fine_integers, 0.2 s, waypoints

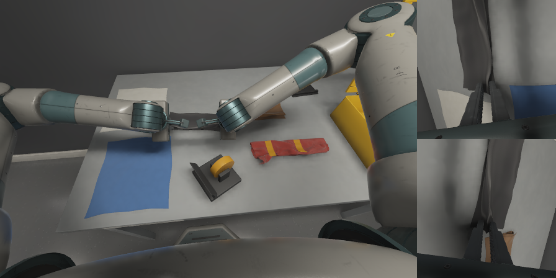R 561 -109 875, 59 -4 -81, 81 -5 59, 14. L 576 108 875, 59 -4 -81, -81 5 -59, 14. Base. Head -6 54. Camera 128 -7 1386, 58 -6 -82, -10 -100 0
56069,-10882,87549,19135,17913,5832,1355,57572,10776,87497,-18085,19252,-6287,1432,0,0,0,-989,9494

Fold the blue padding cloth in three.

54980,-10754,87857,19139,17914,5825,1355,56481,10909,87898,-18081,19249,-6292,1431,0,-16,-1,-991,9493
